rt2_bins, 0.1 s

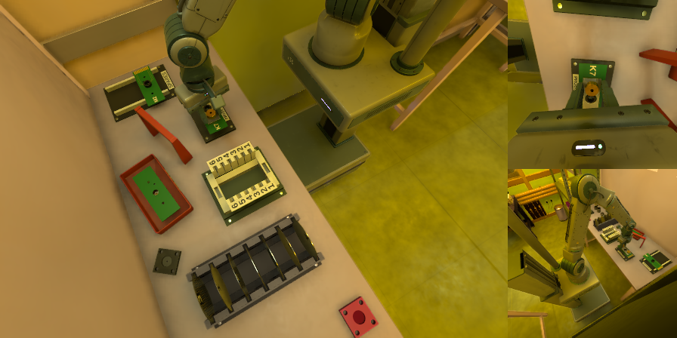R 487 38 910, 0 -1 -100, 99 16 0, 33. Base. Camera 546 428 1440, -15 -35 -93, -88 47 -4

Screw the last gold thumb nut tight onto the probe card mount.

0 128 128 128 128 128 171 179 128 128 128
